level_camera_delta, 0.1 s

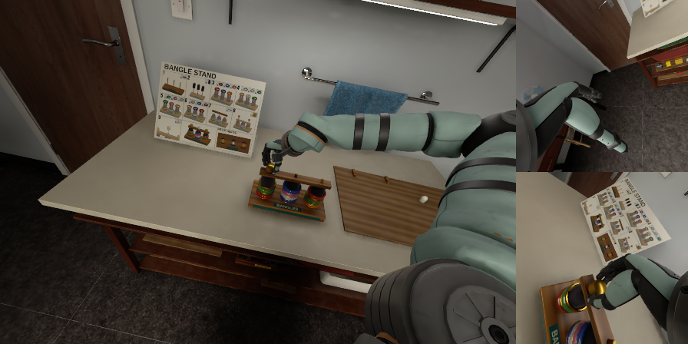R 91 381 458, 0 100 1, -45 0 89, 30, tips 13 18 105, 18 61 106, 3 60 105. L -455 215 -146, 0 100 0, 59 0 -81, 81, tips 13 10 103, 18 -89 104, 3 -90 105. Base. Head -37 31. Camera 521, 9 66 74, 99 -14 0

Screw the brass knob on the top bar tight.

R501500501500501500499t500502500i500498500m500499500 L500500500500500500500 B500500500 E500500
